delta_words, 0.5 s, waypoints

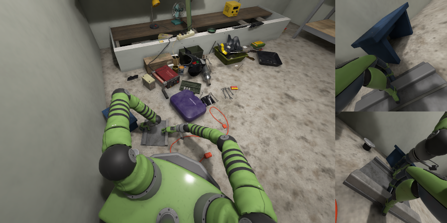R -7 1096 516, -31 93 22, -95 -32 4, 37, tips 15 9 146, 23 62 143, 6 61 144. L -207 1100 548, -5 100 0, 100 5 -4, 35, tips 15 -11 146, 23 -61 144, 6 -61 145. Camera 1129, 0 82 57, 100 0 0

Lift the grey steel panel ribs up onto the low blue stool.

R right 0 close 24t501522502i498486496m500493497 L right 1 down 1 close 20t503454497i497525488m499516492
